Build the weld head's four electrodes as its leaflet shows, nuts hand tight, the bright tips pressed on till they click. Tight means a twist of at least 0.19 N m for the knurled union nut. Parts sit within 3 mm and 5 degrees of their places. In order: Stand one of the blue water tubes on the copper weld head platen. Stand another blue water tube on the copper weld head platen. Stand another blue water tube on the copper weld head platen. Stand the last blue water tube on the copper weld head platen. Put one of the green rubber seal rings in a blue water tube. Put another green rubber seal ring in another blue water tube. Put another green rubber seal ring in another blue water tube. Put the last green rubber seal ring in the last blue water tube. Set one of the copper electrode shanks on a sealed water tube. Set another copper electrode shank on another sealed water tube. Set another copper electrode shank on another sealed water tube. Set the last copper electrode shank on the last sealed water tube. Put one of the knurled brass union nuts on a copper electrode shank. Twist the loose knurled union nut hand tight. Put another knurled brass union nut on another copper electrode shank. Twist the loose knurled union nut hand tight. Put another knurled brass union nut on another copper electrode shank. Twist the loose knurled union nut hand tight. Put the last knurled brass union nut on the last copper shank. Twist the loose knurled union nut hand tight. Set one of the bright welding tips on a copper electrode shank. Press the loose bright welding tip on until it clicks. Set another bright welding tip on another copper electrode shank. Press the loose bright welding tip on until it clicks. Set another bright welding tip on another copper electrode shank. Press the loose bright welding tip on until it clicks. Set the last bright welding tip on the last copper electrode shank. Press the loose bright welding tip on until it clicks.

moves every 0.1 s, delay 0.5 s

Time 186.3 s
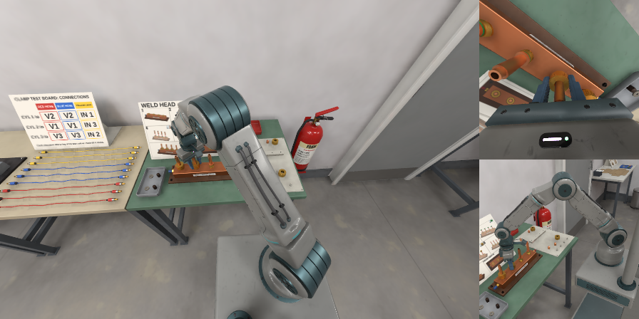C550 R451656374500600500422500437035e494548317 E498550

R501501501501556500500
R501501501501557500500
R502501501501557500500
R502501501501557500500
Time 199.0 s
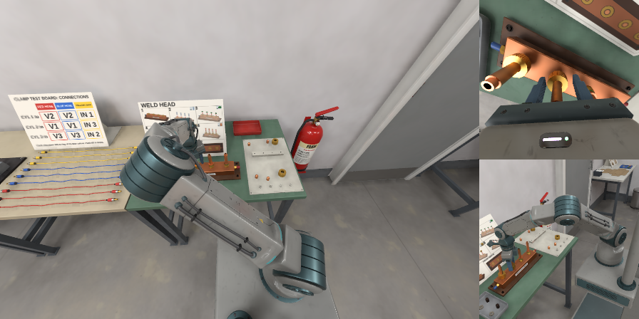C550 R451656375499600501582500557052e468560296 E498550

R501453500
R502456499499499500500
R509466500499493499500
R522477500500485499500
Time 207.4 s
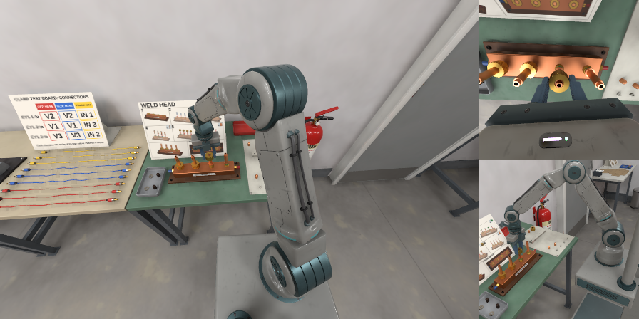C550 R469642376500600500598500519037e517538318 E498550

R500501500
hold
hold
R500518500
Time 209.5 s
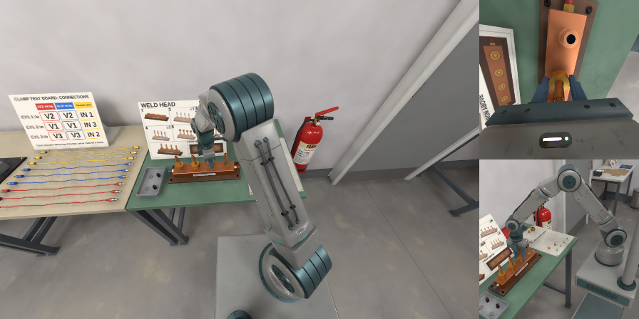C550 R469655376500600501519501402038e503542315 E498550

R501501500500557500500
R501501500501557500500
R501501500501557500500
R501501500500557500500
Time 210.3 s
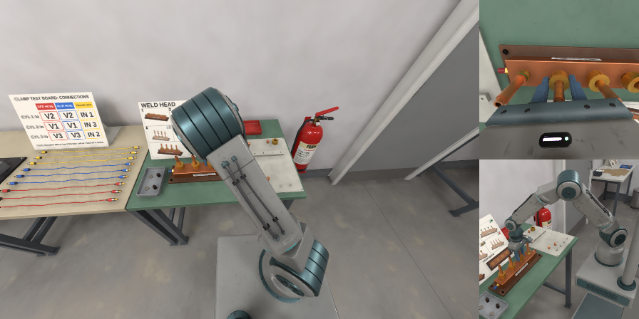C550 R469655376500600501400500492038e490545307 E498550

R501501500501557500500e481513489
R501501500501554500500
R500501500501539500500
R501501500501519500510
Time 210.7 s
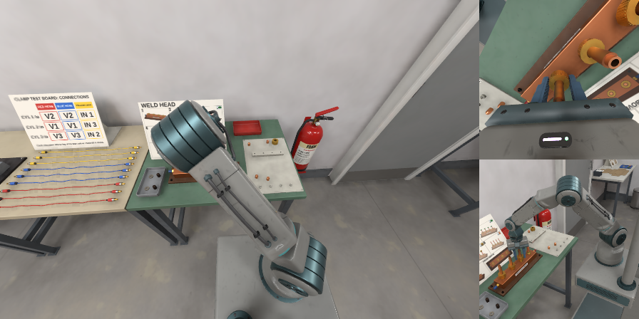C550 R469655376500600500428500569038e482548303 E498550

R501501500501487500508
R500501500500459500500
R500500501500446500500e515489508
R500499501500443500500
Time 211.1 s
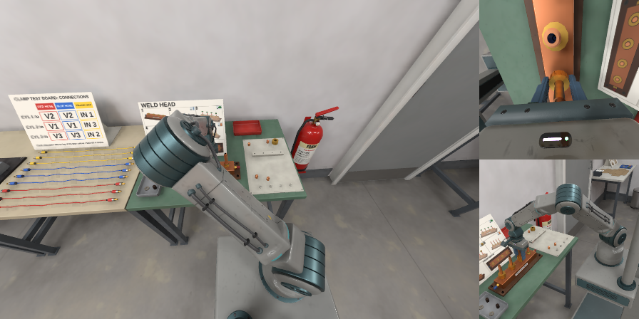C550 R469655376500600500501500600038e475553299 E498550

R500499499500443500500
R501499500500444500500
R500500500500444500500e515492509
R499500500500443500500
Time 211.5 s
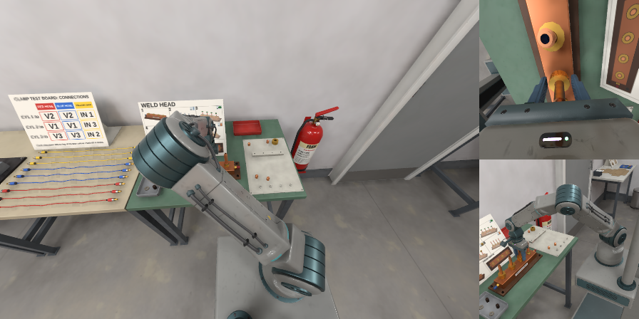C550 R469655376500600500489500599046e477552300 E498550

R500500500500443500500
R501499500500444500500
R501500500500444499500
R500500500500443499500e513497509
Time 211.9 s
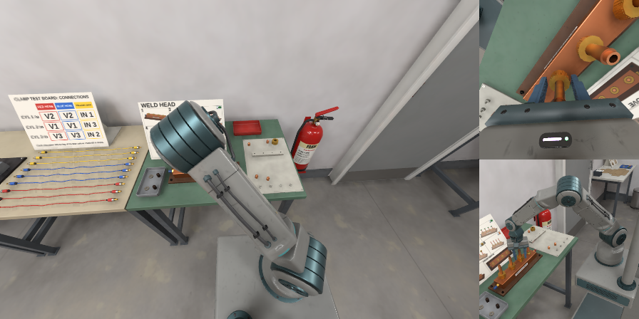C550 R469655376500600501413499550046e485547305 E498550

R500500500499443500500
R500500500499444500500
R500499500500444500500
R500499500500444500500
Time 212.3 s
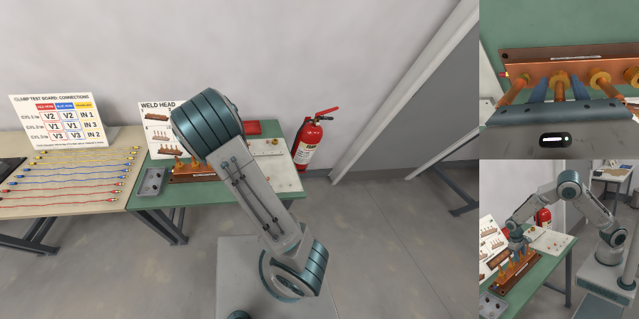C550 R469655376499600501402500479046e491544308 E498550

R500500500500443500500e512498508
R500500500500443500500
R500500499500444500500
R500500500500444500500
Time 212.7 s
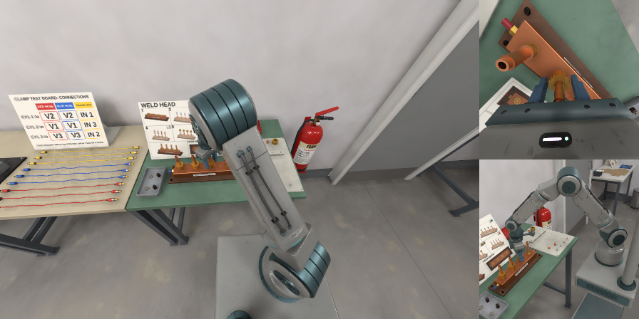C550 R469655376500600500450500413046e498543312 E498550

R500500500500444500500
R500500500500444500500
R500500500500443500500e513501508
R500500500500446500500
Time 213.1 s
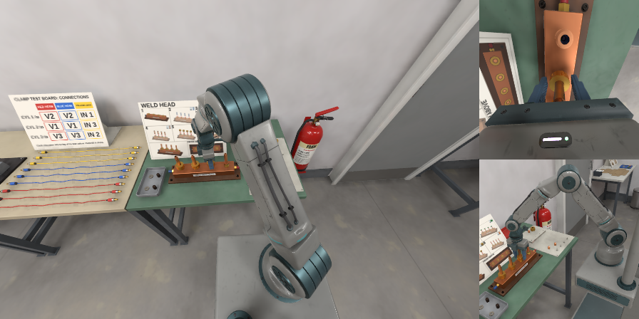C550 R469655376500600500532500405046e503542316 E498550

R500500499500461500500
R501500500500482500460
R500500500500514500460
R499500500500541500462
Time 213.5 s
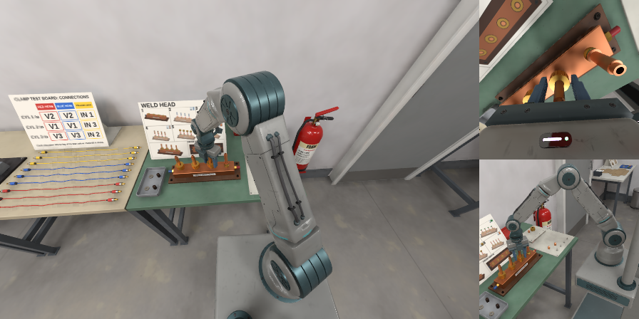C550 R469655376500600501591500459046e510542320 E498550

R500500500500554500500
R500500500500557500500e484498489
R500500500500557500500
R500500500500557500500
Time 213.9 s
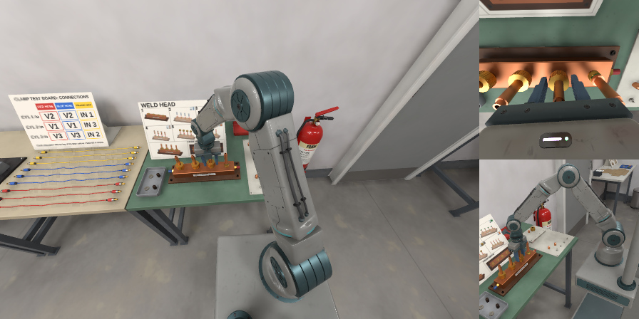C550 R469655376500600501599500513035e513542322 E498550

R500500500500557500500
R500500500500557500500
R500500500501557500500e484502489
R500500500501556500500
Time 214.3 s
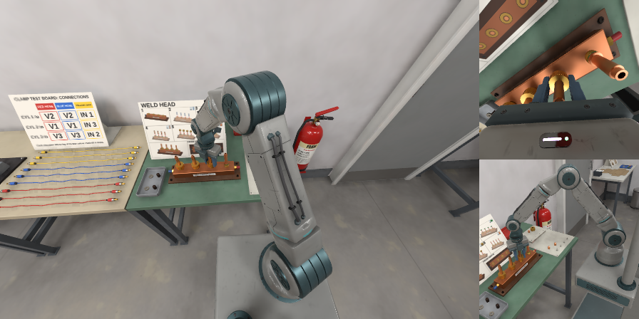C550 R469655376500600500579500439035e507542318 E498550

R500500500500556500500
R501500500500557500500
R501500500501557500500e483504489
R501500500501556500500
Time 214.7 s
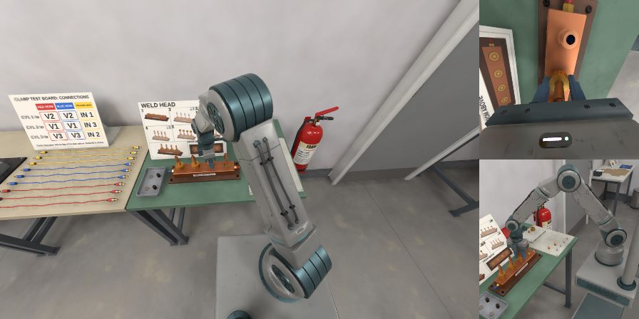C550 R469655376500600500518500402035e503542316 E498550

R500500500500556500500
R501500500500557500500
R501500500500557500500e482507489
R501500500500557500500
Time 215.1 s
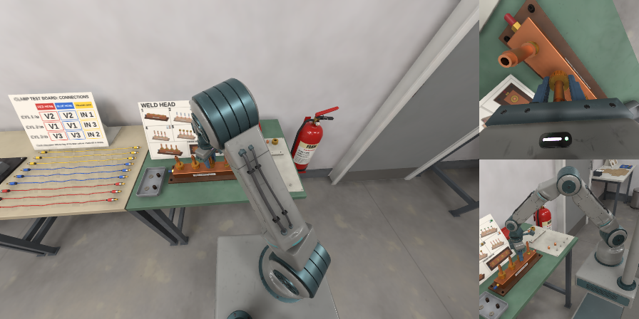C550 R469655376500600500439500421035e497543312 E498550

R501500500500556500500
R501500500500556500500
R501500500501557500500
R501500500501557500500e480511489
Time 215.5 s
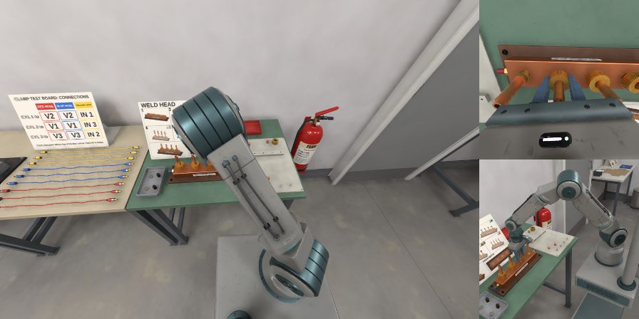C550 R469655376500600500400500503035e488546306 E498550

R501499500501556500500
R501499500501553500500
R501499500501534500500
hold
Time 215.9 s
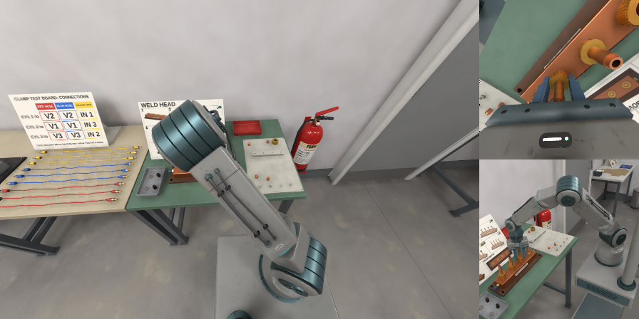C550 R469655376500600500427500569035e483548303 E498550

hold
hold
R501499500500477500511
R501499500500453500500e512491506
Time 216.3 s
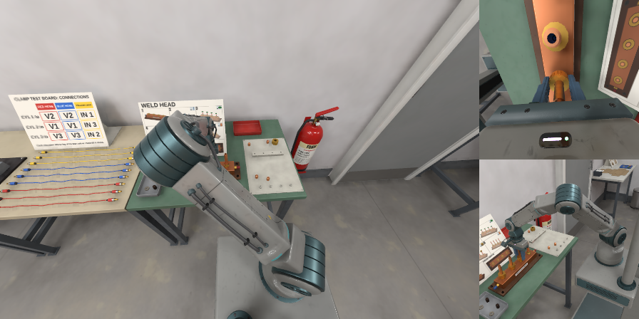C550 R469656375500600500501500600035e475553299 E498550

R501500500501444500500
R501500500501443499500
R501500500500443499500
R500500500500443500500
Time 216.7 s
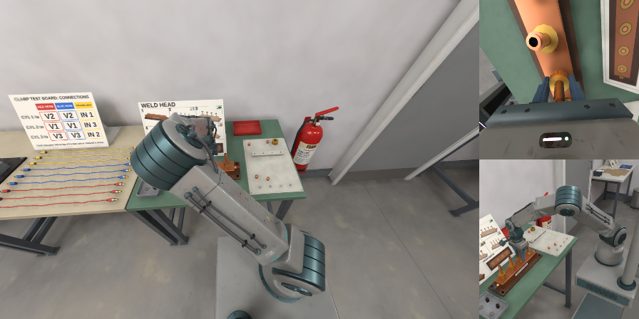C550 R469656376499600500508500600035e476553300 E498550

R499499500500443500500
R500499500500443500500e516493508
R500500500500444500500
R500500500500444500500
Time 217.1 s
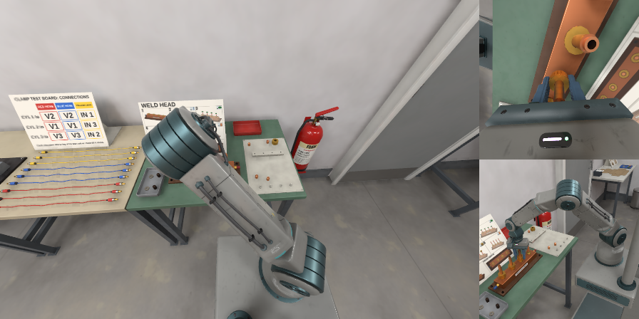C550 R469656376500600501441499581036e480550302 E498550

R500500500500443500500
R500500500500443500500
R500500500500444499500e513497509
R500499500500444499500
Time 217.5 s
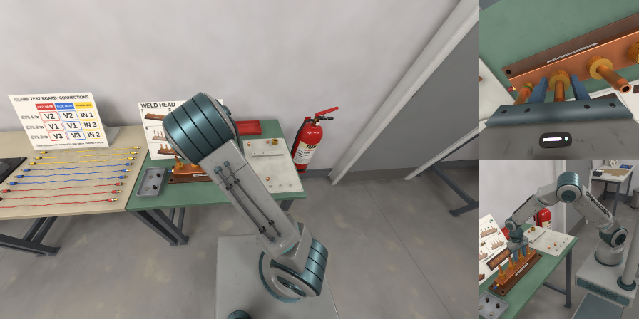C550 R469655376500600501400500510046e488546306 E498550

R500499500500444500500
R500500500500444500500
R500501500500443500500e512499508
R500500499499443500500
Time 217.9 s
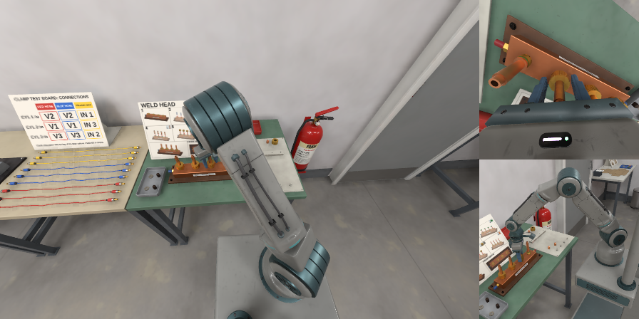C550 R469655376500600501434500425046e497543311 E498550

R500500499500444500500
R501500500500444500500
R500500500500443500500
R500500500500443500500
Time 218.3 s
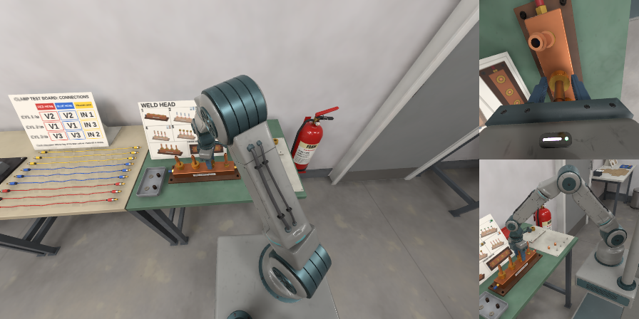C550 R469655376500600501500501400046e502542315 E498550

R500500500500444500500e512501508
R500500500500447500500
R500500500500464500500
R500500500500487500460
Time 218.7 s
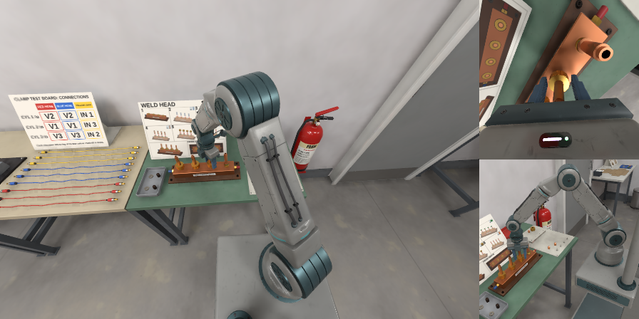C550 R469655376500600501574501433046e508542318 E498550

R500500500500518500460
R500500500500543500460
R500500500500554500490
R500500500500557500490
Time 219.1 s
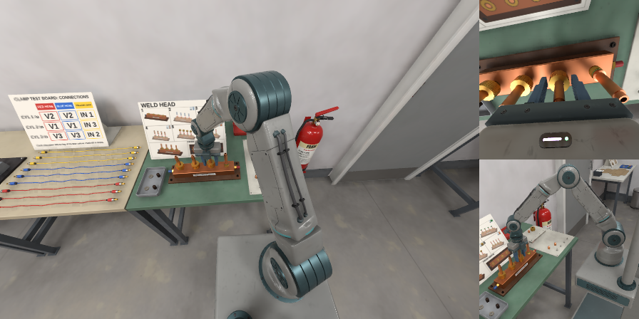C550 R469655376500600501600500509046e513542322 E498550

R500500500500557500490e483499489
R500500500500557500500
R500500500500557500500
R500500500501556500500
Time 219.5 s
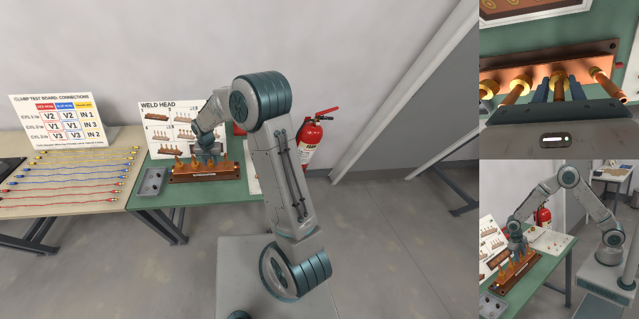C550 R469655376500600500598500482037e511542321 E498550

R500500500501556500500
R501500500500557500500
R501500500500557500500e483502489
R501500500501556500500
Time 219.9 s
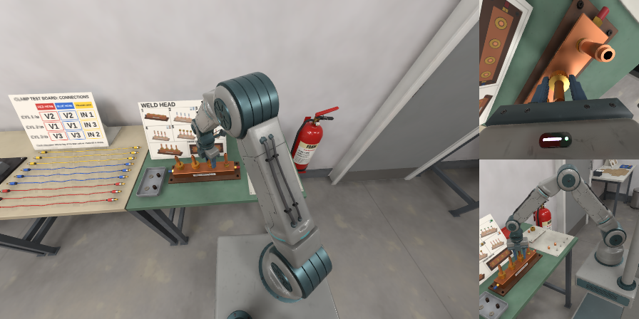C550 R469655376500600500552500414037e504542317 E498550

R501500500501556500500
R501500500500557500500
R501500500500557500500
R501500500500556500500e482506488
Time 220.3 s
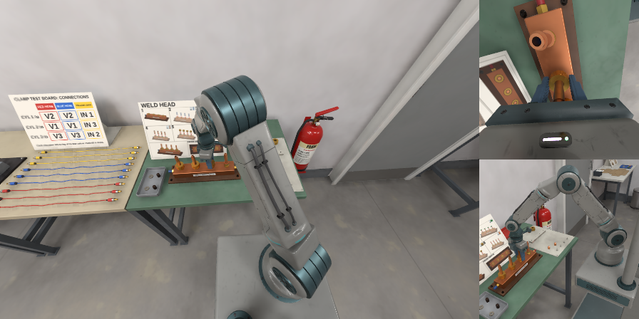C550 R469655376500600500481500402038e500542314 E498550

R501500500500556500500
R501500500500557500500
R501499500500557500500
R501499500501557500500
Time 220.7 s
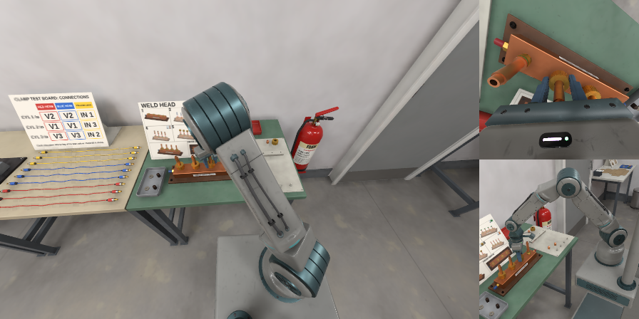C550 R469656376500600500415500448038e493544310 E498550

R501499500501557500500
R501499500500556500500e481512489
R501499500500556500500
R501499500501557500500
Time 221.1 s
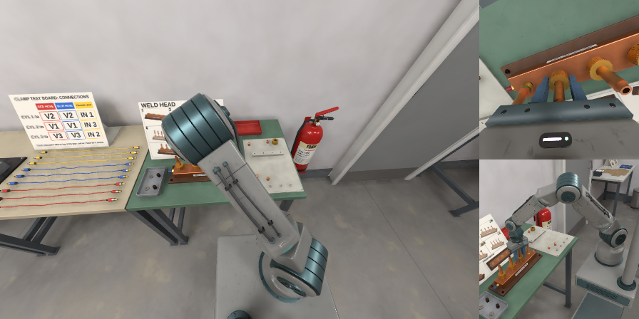C550 R469656376500600500404499529038e486547305 E498550

R501499500501557500500
R501499500501553500500
R501499500501539500500
R501499501500519500510
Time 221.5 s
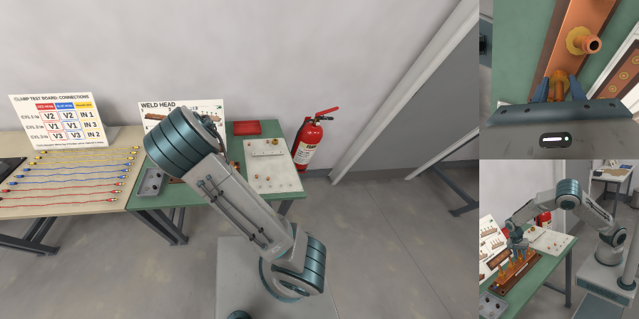C550 R469656376500600500457500590038e479551301 E498550

R501499501500487500508e501499500
R500500500501459500500
R500500499501445499500
R500500499500443499500
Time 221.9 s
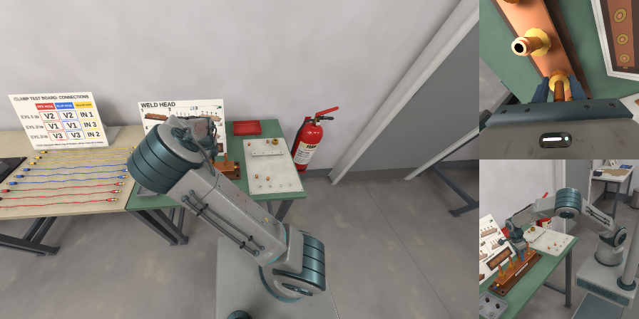C550 R469656375499600500537500593038e472556297 E498550

R500500500499443500500
R500500500499443500500e516489510
R500499500500443500500
R500500499500444500500
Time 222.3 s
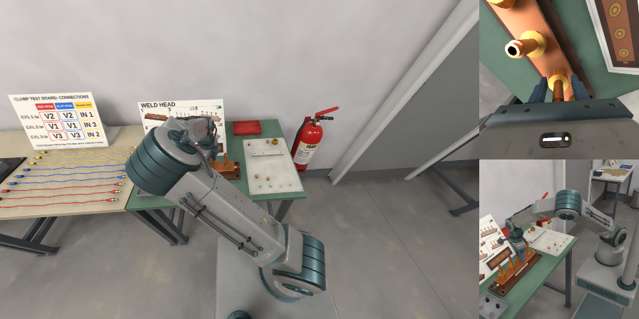C550 R469656376499600501526500597046e473555298 E498550

R500500500500444500500
R500500500500444500500
R500500500500443500500e515494509
R500500500500443500500
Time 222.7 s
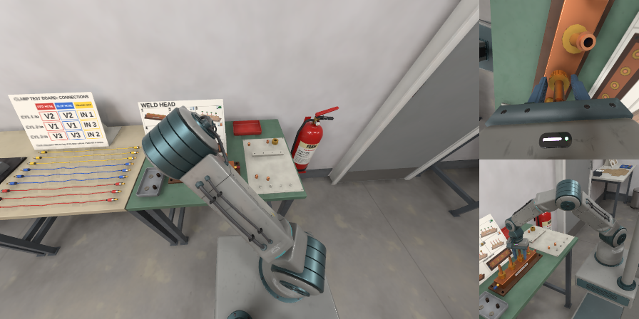C550 R469656376500600500445500584046e480550302 E498550

R500500500500444499500
R500499500500444499500
R500499500500443500500
R500500500499443500500
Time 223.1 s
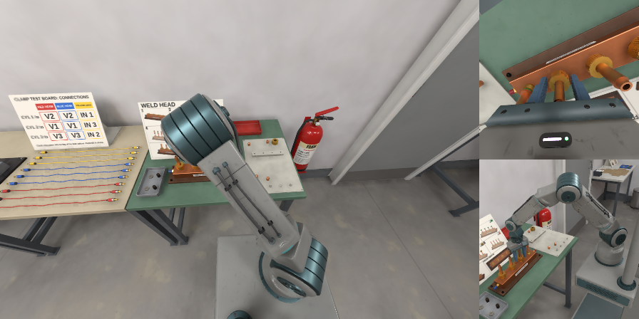C550 R469656376499600501400499505046e489545307 E498550

R501500500500444500500e513498508
R500500500500444500500
R500500499500444500500
R500500500500444500500
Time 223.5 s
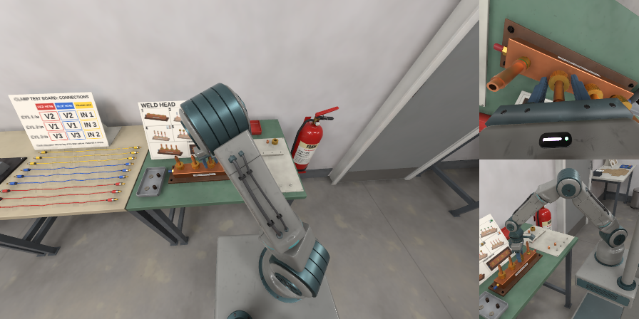C550 R469656376500600501422501437046e494543310 E498550

R500500500500443500500
R500500500500443500500
R500500500500444500500e512500508
R500500500500444500500
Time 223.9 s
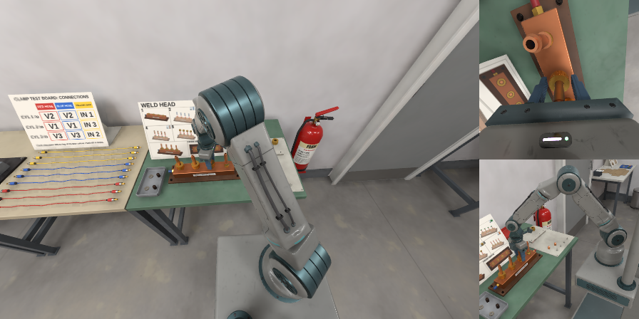C550 R469655376500600501506501400046e502542315 E498550

R500500500500443500500
R501500500500447500500
R501500500500467500500
R500500499500488500500
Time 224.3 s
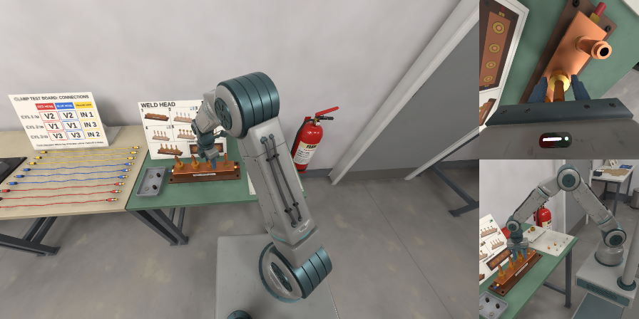C550 R469656376500600501578501437046e509542319 E498550

hold
R500499500
R500499501500505500460
R500500500500524500460
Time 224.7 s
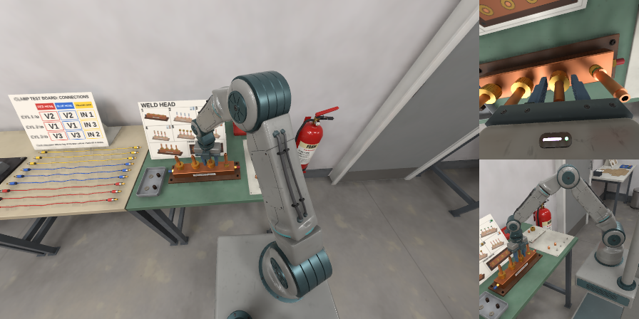C550 R469656376500600501599500510046e514542323 E498550

R500501500500544500463e486498491
R500501500500554500500
R500501500500557500500
R500501500500557500500
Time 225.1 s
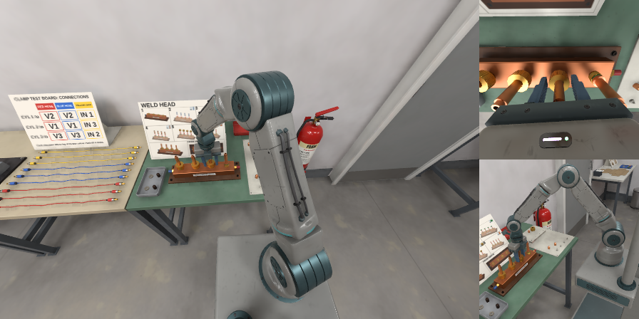C550 R469655376500600501599500515046e514542323 E498550

R500501500500557500500
R500501500500556500500
R500501500500556500500e484501489
R500501500500557500500
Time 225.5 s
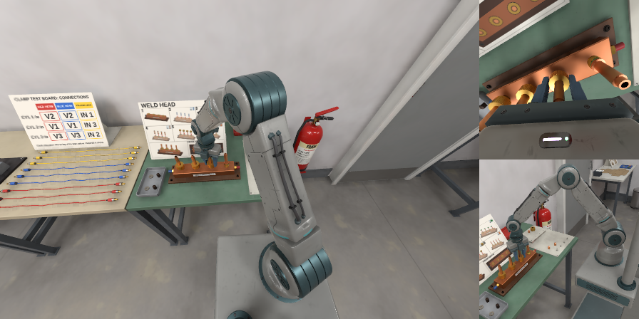C550 R469656376500600501588500452037e508542319 E498550

R500501500500557500500
R501501500500557500500
R501501500501556500500
R501501500501556500500e482504489
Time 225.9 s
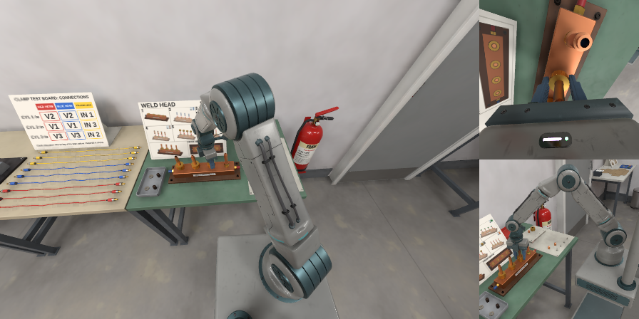C550 R469656376500600500533500406037e504542316 E498550

R501501500500557500500
R501500500500557500500
R501500500500557500500
R501500500500556500500e482508489
